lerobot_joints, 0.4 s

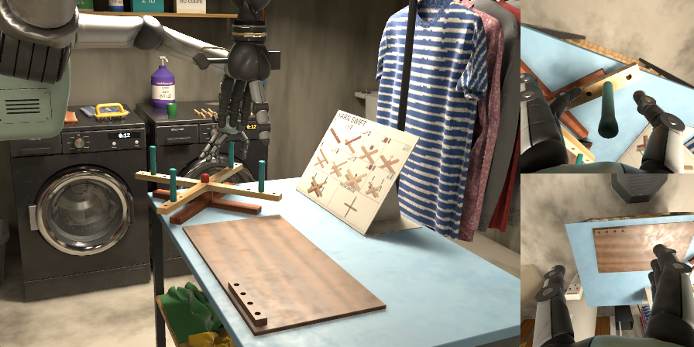R joints -14 133 24 125 -67 36 57, 415 -336 379, 0 0 -100, 0 100 0, 126, tips 0 -75 145, 23 74 147, 0 74 147, -23 74 147. L joints 92 31 -128 44 -64 27 -57, 661 428 106, 0 1 -100, 97 25 0, 79, tips 0 49 145, 23 -99 132, 0 -47 147, -23 -102 129. Torso joints 799. Base. Camera 64 -1219 580, 38 88 -29, 92 -39 2
{"right_j1.pos": -13.7, "right_j2.pos": 133.2, "right_j3.pos": 24.4, "right_j4.pos": 124.9, "right_j5.pos": -66.8, "right_j6.pos": 36.1, "right_j7.pos": 57.4, "right_grip.pos": 100, "right_thumb_x.pos": 0.0, "right_thumb_y.pos": -75.3, "right_thumb_z.pos": 145.1, "right_index_x.pos": 23.0, "right_index_y.pos": 73.6, "right_index_z.pos": 146.7, "right_middle_x.pos": 0.0, "right_middle_y.pos": 73.6, "right_middle_z.pos": 146.7, "right_ring_x.pos": -23.0, "right_ring_y.pos": 73.6, "right_ring_z.pos": 146.7, "left_j1.pos": 92.4, "left_j2.pos": 31.0, "left_j3.pos": -128.4, "left_j4.pos": 44.1, "left_j5.pos": -63.8, "left_j6.pos": 26.8, "left_j7.pos": -56.7, "left_grip.pos": 63, "left_thumb_x.pos": 0.0, "left_thumb_y.pos": 49.3, "left_thumb_z.pos": 144.9, "left_index_x.pos": 23.0, "left_index_y.pos": -99.3, "left_index_z.pos": 132.2, "left_middle_x.pos": 0.0, "left_middle_y.pos": -47.2, "left_middle_z.pos": 146.5, "left_ring_x.pos": -23.0, "left_ring_y.pos": -102.0, "left_ring_z.pos": 129.1, "t1.pos": 798.8, "forward.pos": 0.0, "left.pos": 0.0, "turn_left.pos": 0.0}

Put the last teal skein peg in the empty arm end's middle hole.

{"right_j1.pos": -13.6, "right_j2.pos": 133.1, "right_j3.pos": 24.4, "right_j4.pos": 125.0, "right_j5.pos": -66.8, "right_j6.pos": 36.1, "right_j7.pos": 57.4, "right_grip.pos": 100, "right_thumb_x.pos": 0.0, "right_thumb_y.pos": -75.3, "right_thumb_z.pos": 145.1, "right_index_x.pos": 23.0, "right_index_y.pos": 73.6, "right_index_z.pos": 146.8, "right_middle_x.pos": 0.0, "right_middle_y.pos": 73.6, "right_middle_z.pos": 146.8, "right_ring_x.pos": -23.0, "right_ring_y.pos": 73.6, "right_ring_z.pos": 146.8, "left_j1.pos": 98.5, "left_j2.pos": 33.0, "left_j3.pos": -127.8, "left_j4.pos": 48.7, "left_j5.pos": -68.7, "left_j6.pos": 26.4, "left_j7.pos": -57.2, "left_grip.pos": 63, "left_thumb_x.pos": 0.0, "left_thumb_y.pos": 50.1, "left_thumb_z.pos": 144.9, "left_index_x.pos": 23.0, "left_index_y.pos": -103.0, "left_index_z.pos": 128.6, "left_middle_x.pos": 0.0, "left_middle_y.pos": -47.7, "left_middle_z.pos": 146.5, "left_ring_x.pos": -23.0, "left_ring_y.pos": -102.2, "left_ring_z.pos": 128.9, "t1.pos": 798.8, "forward.pos": 0.0, "left.pos": 0.0, "turn_left.pos": 0.0}
